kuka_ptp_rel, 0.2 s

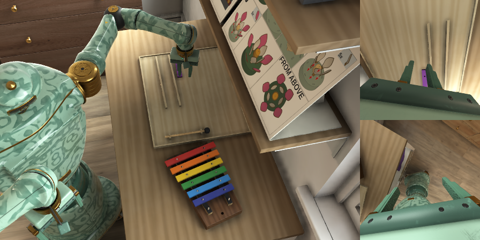R joints 134 38 -87 112 -103 125 -146, 417 -140 290, 0 0 -100, 0 -100 0, 110. L joints 98 119 -84 108 129 -110 -39, 258 613 107, 1 0 -100, -89 -46 -1, 32. Torso joints 218. Base. Camera 867 -207 1206, -35 46 -82, 79 61 0

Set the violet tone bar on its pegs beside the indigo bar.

R: PTP_REL {A1 0.10, A2 -0.04, A3 -0.02, A4 -0.12, A5 0.01, A6 0.08, A7 -0.12}
L: PTP_REL {A1 0.77, A2 3.60, A3 -0.84, A4 -5.06, A5 -0.12, A6 -0.52, A7 -3.35}
